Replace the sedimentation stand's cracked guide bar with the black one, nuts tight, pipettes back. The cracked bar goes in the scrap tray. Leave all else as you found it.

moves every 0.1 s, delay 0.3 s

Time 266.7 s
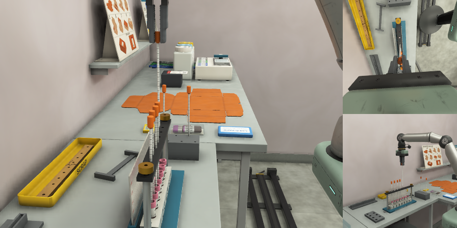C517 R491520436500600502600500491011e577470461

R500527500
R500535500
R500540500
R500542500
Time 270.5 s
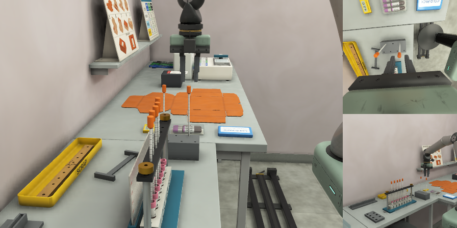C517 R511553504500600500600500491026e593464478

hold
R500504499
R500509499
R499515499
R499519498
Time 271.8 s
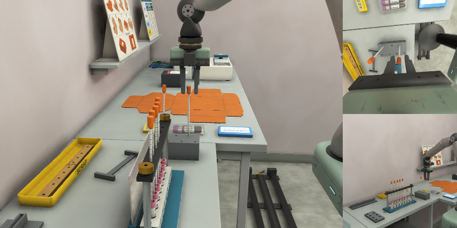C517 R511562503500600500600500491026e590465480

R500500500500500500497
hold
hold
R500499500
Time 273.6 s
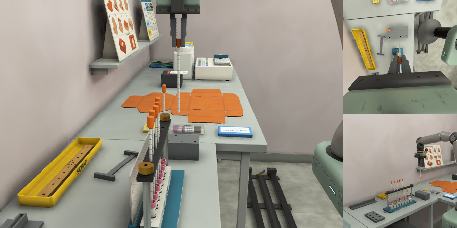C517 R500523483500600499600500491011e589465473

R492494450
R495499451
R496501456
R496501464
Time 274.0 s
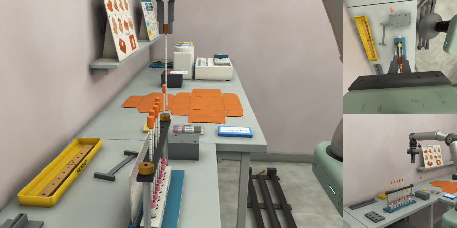C517 R494515463500600499600500491011e583467469

R498501476
R499500486
R500500494
R500500498
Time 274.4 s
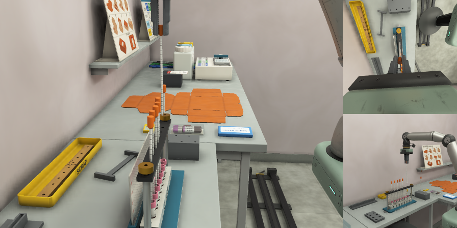C517 R492516446500600499600500491011e580468465

hold
hold
R499507500
R499512500
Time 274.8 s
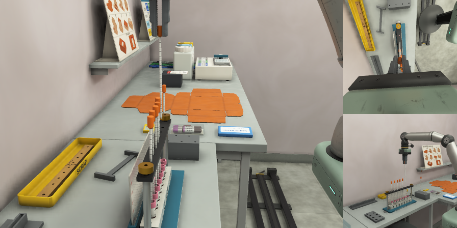C517 R492516443500600498600500491011e579468465

R499514500
R500513500
R500515500
R500519500
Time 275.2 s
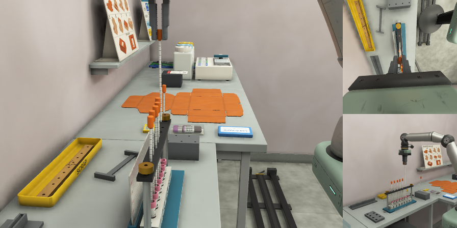C517 R492519443500600498600500491011e579468465

R500527500
R500535500
R500540501
R500541501
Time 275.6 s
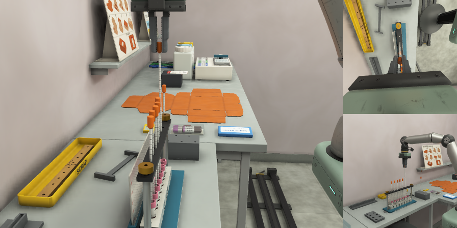C517 R492527443500600498600500491011e580468465

R500538500
R500533500
R500523500
R500513500
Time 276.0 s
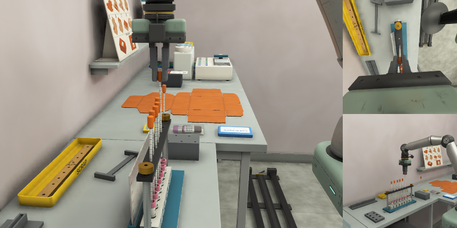C517 R492546443500600498600500491011e578469466

R500505500
hold
hold
hold
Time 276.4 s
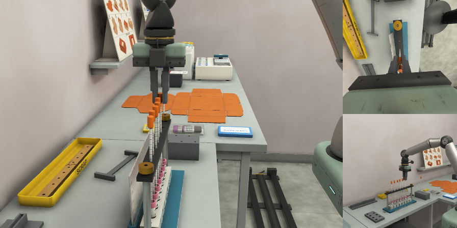C517 R492553443500600498600500491011e576470466

hold
R500500500500500500515
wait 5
R500500501
R501500507
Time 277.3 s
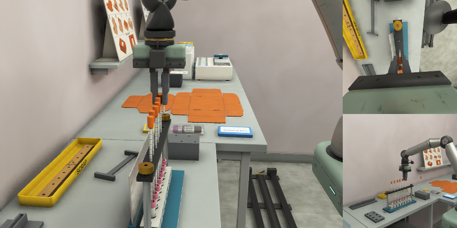C517 R492553443500600498600500491026e576470466

R502499517
R502499532
R501499544
R500499551
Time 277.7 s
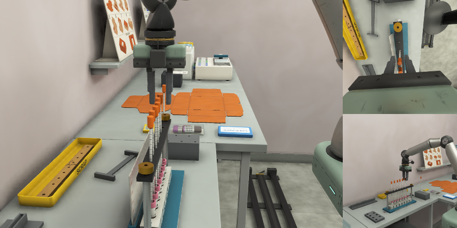C517 R492553447500600498600500491026e577470467

R499500553
R499500554501500500500
R499500555
R499500554
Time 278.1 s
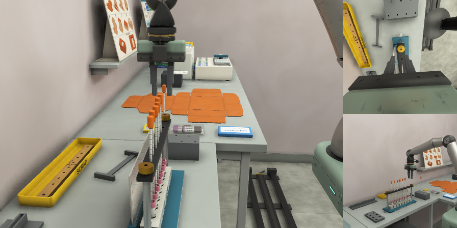C517 R492553468500600498600500491026e579469473

R499501553501500500500
R499501548
R499500541
R499500529
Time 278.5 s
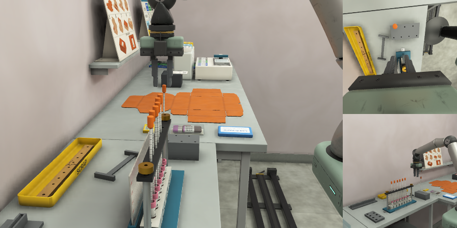C517 R492553492500600499600500491026e578471480

R500501517
R500500507
R500500502
hold
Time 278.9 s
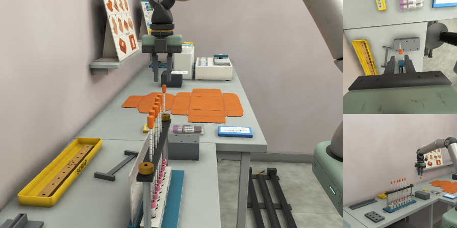C517 R491553505500600499600500491026e577472485

hold
R500504500
R500509501
R500515501
R500519502
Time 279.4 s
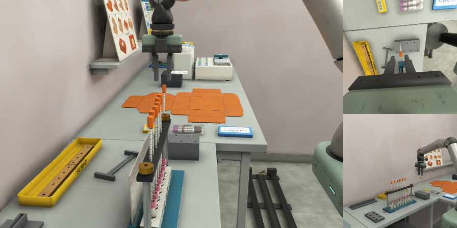C517 R491553506500600500600500491026e577473485

R500516501
R500511501
hold
hold
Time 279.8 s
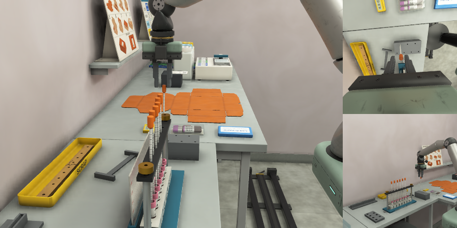C517 R491561507500600500600500491026e575474486

R500500500
R500500500500500500484
hold
hold
